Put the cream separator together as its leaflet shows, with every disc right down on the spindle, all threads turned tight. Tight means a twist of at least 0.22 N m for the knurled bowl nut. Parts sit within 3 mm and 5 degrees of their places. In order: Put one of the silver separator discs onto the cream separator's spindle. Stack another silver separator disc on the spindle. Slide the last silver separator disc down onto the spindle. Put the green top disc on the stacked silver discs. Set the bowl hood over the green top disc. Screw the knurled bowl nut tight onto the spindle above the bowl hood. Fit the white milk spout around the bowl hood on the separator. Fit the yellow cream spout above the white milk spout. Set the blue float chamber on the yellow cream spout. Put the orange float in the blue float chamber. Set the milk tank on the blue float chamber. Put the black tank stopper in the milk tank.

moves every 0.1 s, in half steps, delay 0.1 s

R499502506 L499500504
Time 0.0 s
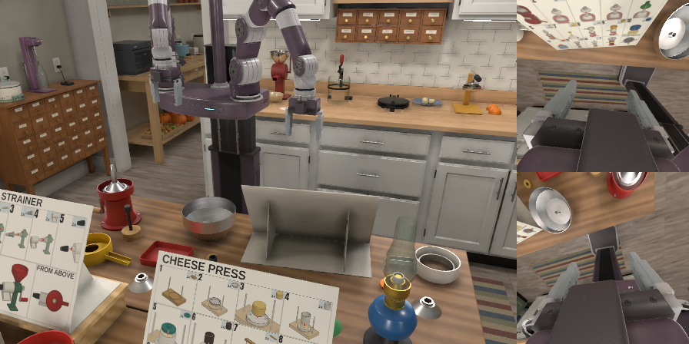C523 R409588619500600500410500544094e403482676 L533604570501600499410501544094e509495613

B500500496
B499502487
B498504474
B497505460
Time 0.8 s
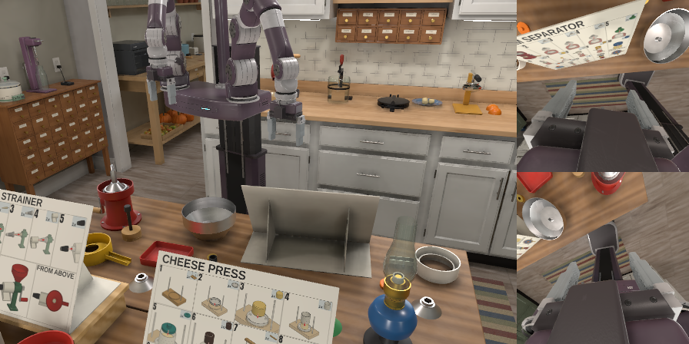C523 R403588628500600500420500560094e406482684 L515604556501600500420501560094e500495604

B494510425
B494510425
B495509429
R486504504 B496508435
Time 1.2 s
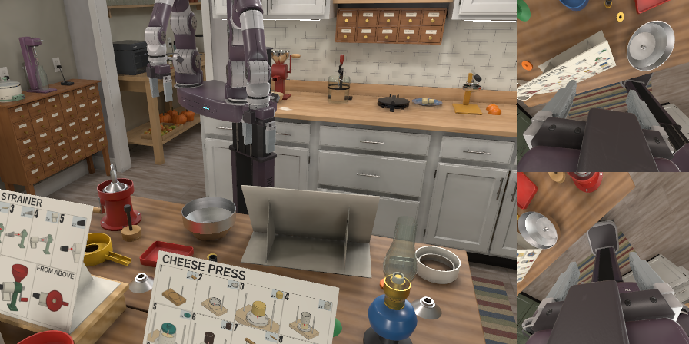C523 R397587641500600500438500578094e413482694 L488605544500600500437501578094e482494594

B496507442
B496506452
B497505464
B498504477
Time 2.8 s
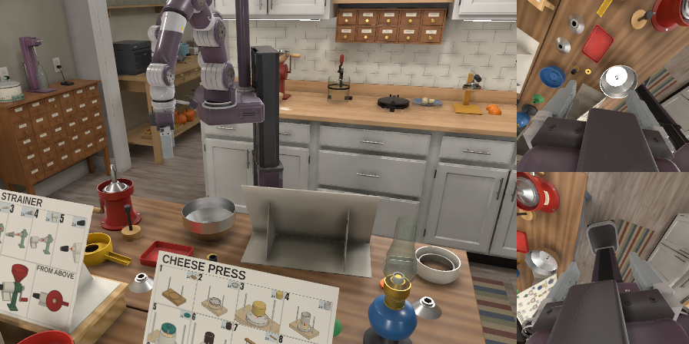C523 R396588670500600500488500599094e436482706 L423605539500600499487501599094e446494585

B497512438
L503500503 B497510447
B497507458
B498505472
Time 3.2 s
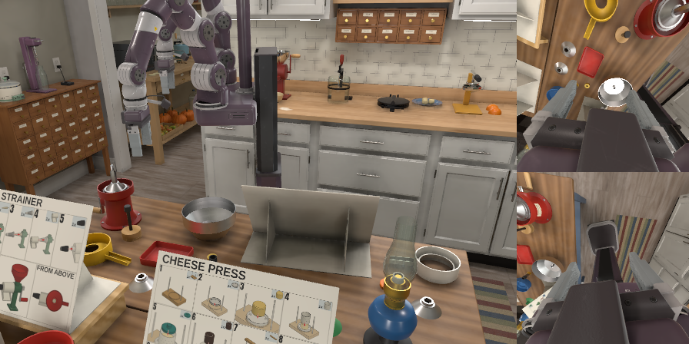C523 R399588678500600500505500600094e445482707 L402605545500600499505501600094e432494586

B499503486
hold
hold
hold
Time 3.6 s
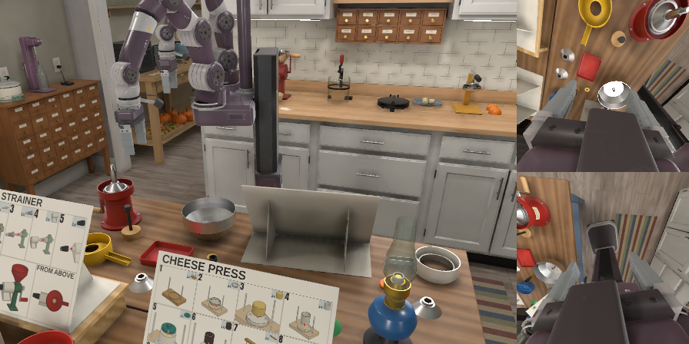C523 R400588680500600500509500600094e448482707 L398604547500600499509501600094e428494587

hold
R504502503 L504502503
R504510503e474514485 L504510503e483524480
R504524503e474528485 L504522503e483538482
R504538503e476542485 L504534503e483550482
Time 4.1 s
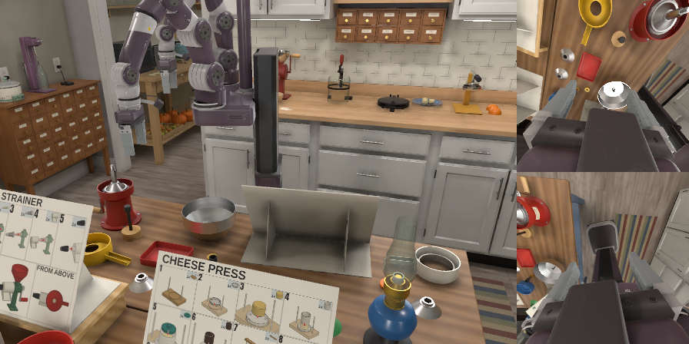C523 R400589680500600500509500600094e448484706 L398606547500600499509501600094e428496587

R503548505e473548482 L504546503e481558480
R503554505e469550482 L504554503e478562475
R504548503e473548482 L504548503e480560478
R504540503e478546486 L504540503e483556482
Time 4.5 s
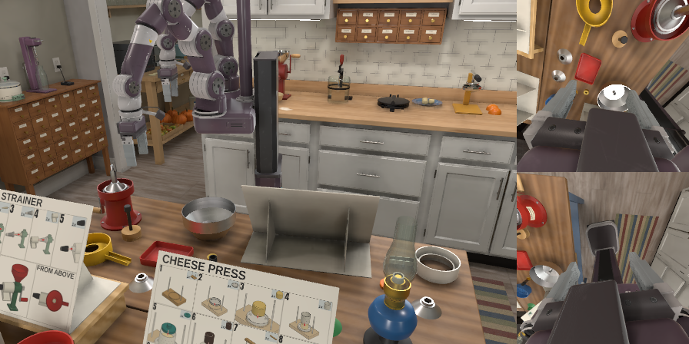C523 R400598680500600500509500600094e447491706 L398615547500600499509501600094e428504586

R504540503e478546486 L504538503e485554485
R503544505e476548485 L504540503e483556482
R504544503e476548485 L504542503e483558482
R502542502e478546486 L504542503e483558482
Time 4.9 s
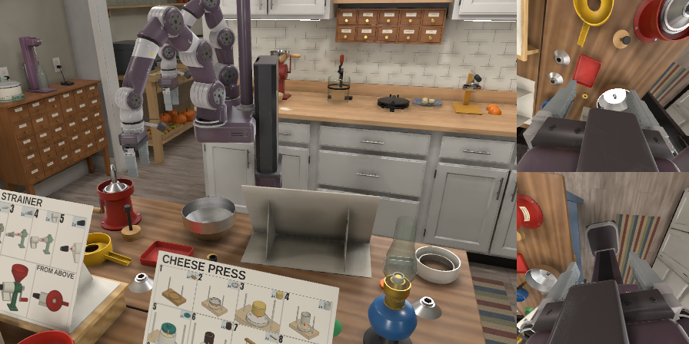C523 R400609680500600500509500600094e447503706 L398625547500600499509501600094e428515586

R502540502e478546486 L504540503e485556485
R504540503e480546488 L504538503e485556485
R503532505e486546489 L504532503e486552487
R503520505e485534491 L504518503e488540487
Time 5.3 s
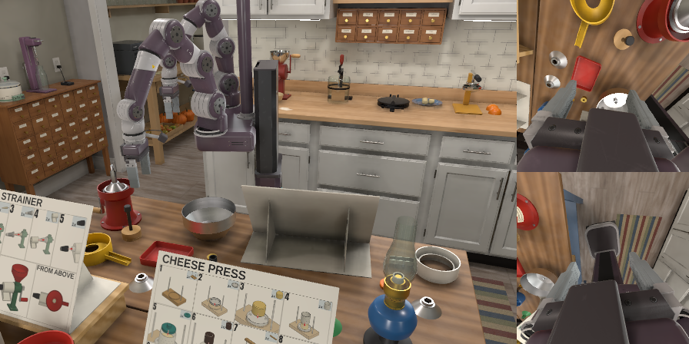C523 R400617680500600500509500600094e447512706 L398634547500600499509501600094e428524586

hold
R504502503
hold
hold
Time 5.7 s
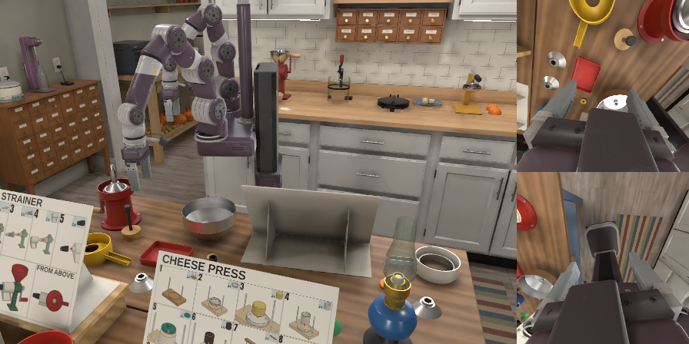C523 R400618680500600500509500600094e448513707 L398635547500600499509501600094e429525587

hold
L506512489500492500500
L510524471500482500500
L515536454500474500500
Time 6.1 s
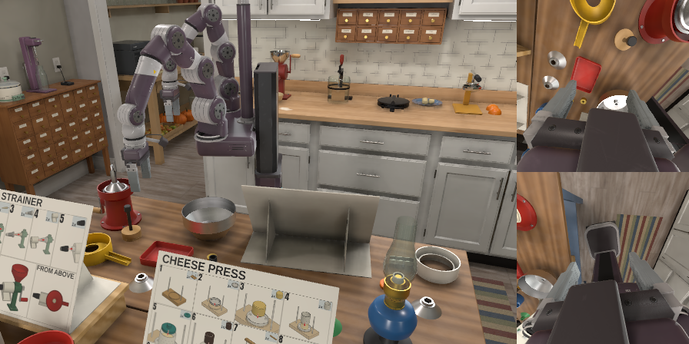C523 R400619680500600500509500600094e448513707 L399637545500600500504500600094e428527584

L519544443500468500460
L523548437498464500460
L525548436498464500471
L529548436498464502500
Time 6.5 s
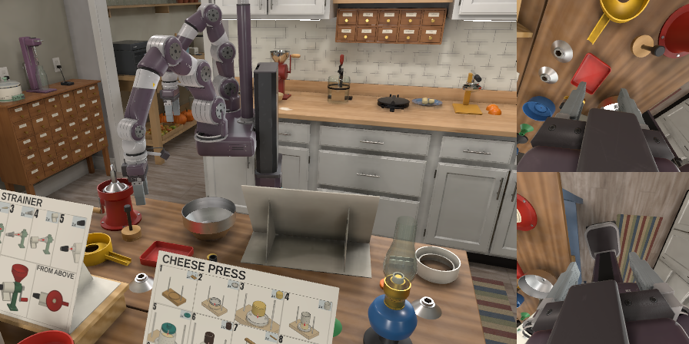C523 R400619680500600500509500600094e448513707 L401645534500600500484500599054e427533575

L533548435498464502500
L537548436498462500500
L539548436498464500500
L543548437498464500500
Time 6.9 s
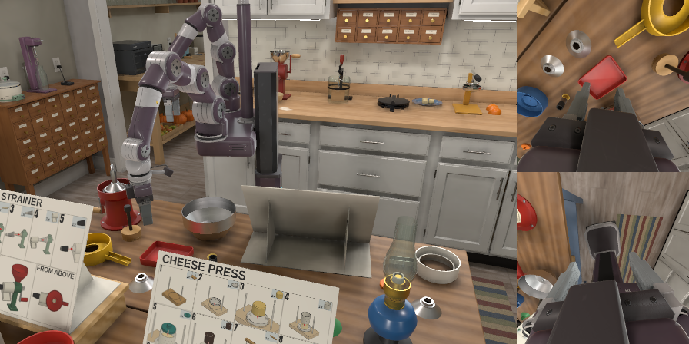C523 R400619680500600500509500600094e448513707 L409657517500600501455500589047e429547560

L547548438498462500500
L549546438498464500500
L550548441498464502500
L554548441496464501500
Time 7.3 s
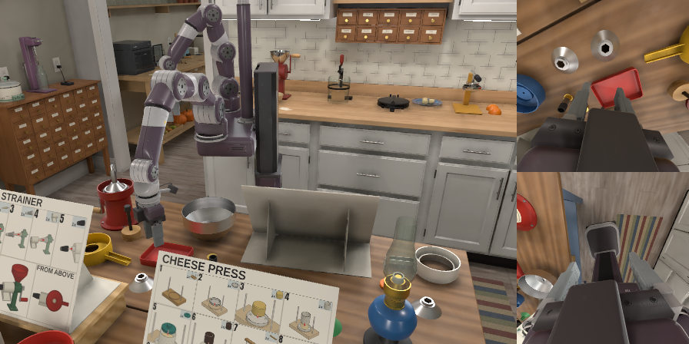C523 R400619680500600500509500600094e448513707 L417666505500600501435499576047e433557552

L558548442498464500500
L559546446498464500500
L556544452498466500500
L546532464498476500500
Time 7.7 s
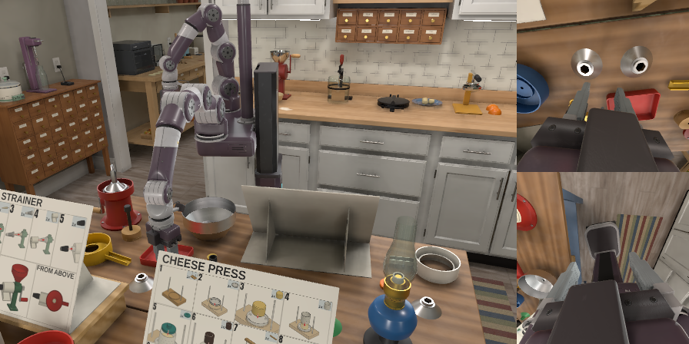C523 R400619680500600500509500600094e448513707 L428676492500600501417499555047e440571544

L532520480498484500500
L518510491
L506502501498498500500
hold
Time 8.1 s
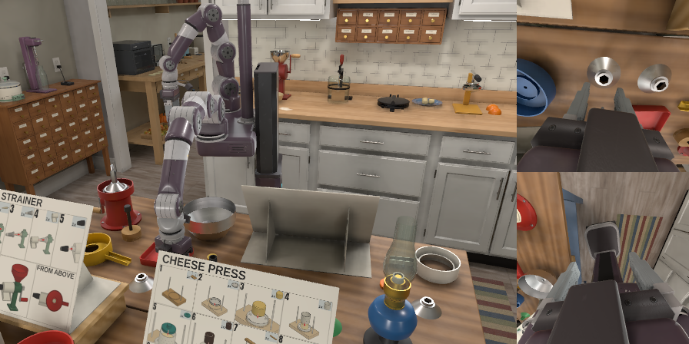C523 R400619680500600500509500600094e448513707 L435681485500600501410499544047e444580541

hold
L503500505
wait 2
L505500507
hold
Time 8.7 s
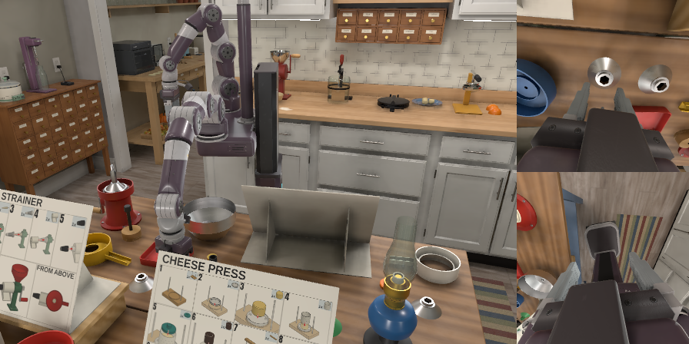C523 R400619680500600500509500600094e448513707 L435681485500600500410500544047e444579541

hold
hold
L496512499500498500500
L491526492
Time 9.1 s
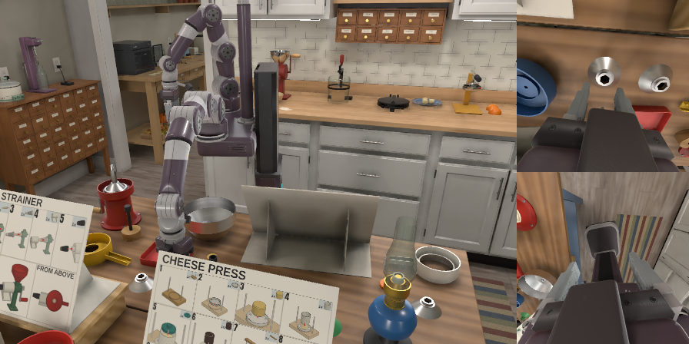C523 R400619680500600500509500600094e448513707 L435682486500600500410500544047e444579541

L495534495
L500534502
L501526506
L503516507
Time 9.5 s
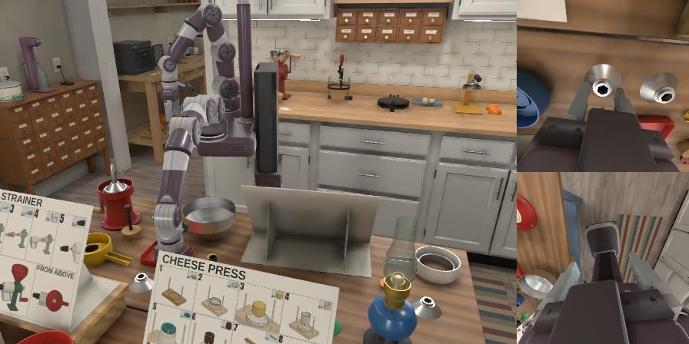C523 R400619680500600500509500600094e448513707 L433689484500600501410500543047e443588540

hold
L503502505
hold
L503500507498500500460
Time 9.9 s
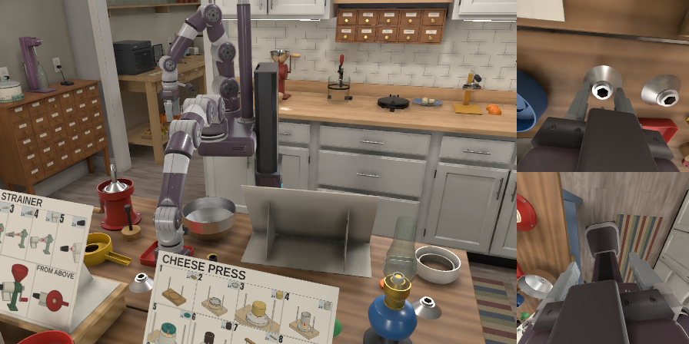C523 R400619680500600500509500600094e448513707 L434691484500600501410500543047e443589540

L503498507498500500460
L503498507500500502462
hold
L503498507500500500500
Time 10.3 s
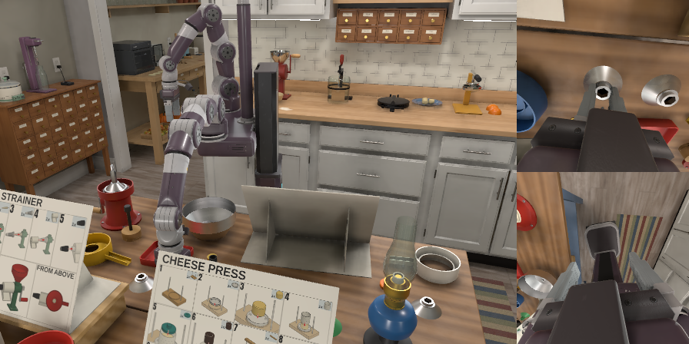C523 R400619680500600500509500600094e448513707 L434691484500600500410500543027e443589540

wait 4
L503498505
hold
L501498504
hold
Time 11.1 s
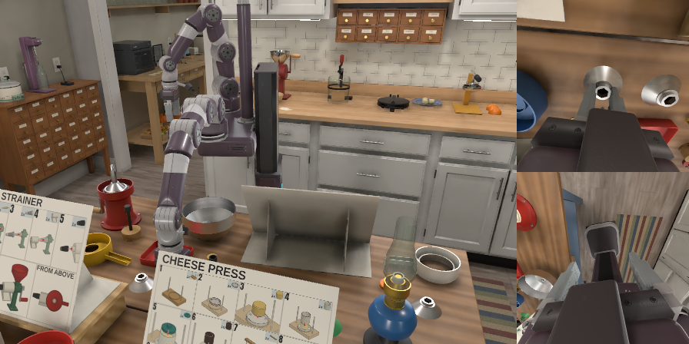C523 R400619680500600500509500600094e448513707 L434690484500600500410500543027e443589540

hold
hold
L503478507
L503456507
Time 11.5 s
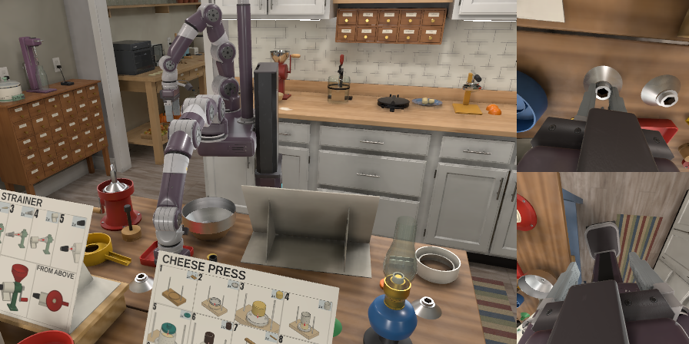C523 R400619680500600500509500600094e448513707 L433690484500600500410500543027e443589540

L498438508
L493428513500502500500
L474426530500506500500
L454428548502510500500
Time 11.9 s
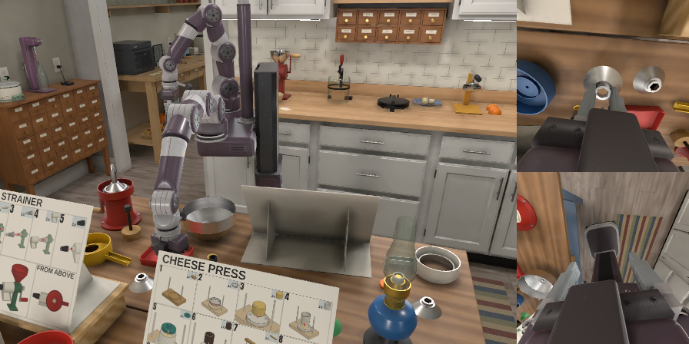C523 R400619680500600500509500600094e448513707 L432677485500600499410501544027e442577542

L439430561502512500500
L434436567502514500500
L434442569502516500500
L433444570502516500500
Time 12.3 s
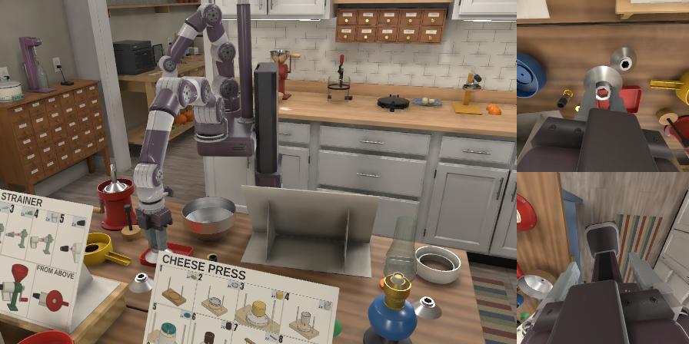C523 R400619680500600500509500600094e448513706 L418663498500600499415501552027e435559549

L431446572502518500500
L431446572502518500500
L432448574502518500500
L434450577502520500500
